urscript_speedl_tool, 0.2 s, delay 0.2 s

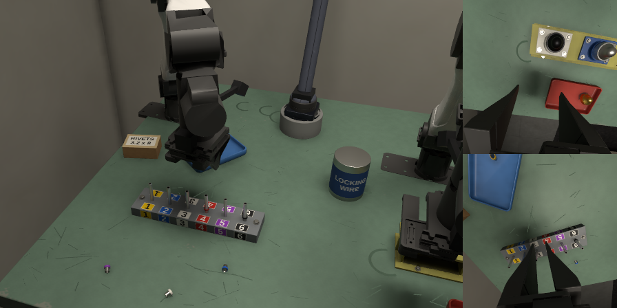R -36 483 641, 0 100 0, 91 0 -41, 21. L 290 457 424, 0 100 4, 94 1 -34, 75. Camera 577, 0 59 81, 100 0 0

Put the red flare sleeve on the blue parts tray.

speedl(in_tool([-0.082, 0.026, 0.071, 0.02, 0.03, 0.01]), a=5) # right
rq_move(184) # right
speedl(in_tool([0.000, 0.000, 0.000, 0.00, 0.00, 0.00]), a=5) # left
rq_move(0) # left
